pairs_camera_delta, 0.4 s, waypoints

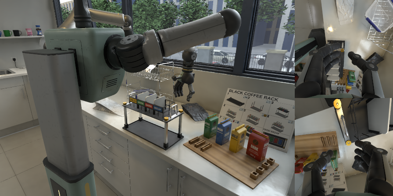R 209 -11 1070, -5 92 39, -56 -35 75, 56, tips 0 -37 145, 23 37 147, 0 36 147, -23 36 147. L -135 -241 1364, 2 94 34, 71 -25 65, 21, tips 0 20 145, 23 -18 146, 0 -18 147, -23 -18 147. Base. Camera 661, -2 -94 -34

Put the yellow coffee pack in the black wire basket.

R: position x=+57 y=+25 z=-13 rotation rx=-1.2 ry=+16.7 rz=+5.7 grip=+36 thumb thumb_x=+0 thumb_y=-20 thumb_z=+0 index index_x=+0 index_y=+19 index_z=+0 middle middle_x=+0 middle_y=+19 middle_z=+0 ring ring_x=+0 ring_y=+20 ring_z=+0 | L: position x=+0 y=+0 z=+0 grip=+1 thumb thumb_x=+0 thumb_y=+1 thumb_z=+0 index index_x=+0 index_y=+0 index_z=+0 middle middle_x=+0 middle_y=+0 middle_z=+0 ring ring_x=+0 ring_y=+0 ring_z=+0 | base forward=+0 left=+1 turn_left=+0.0
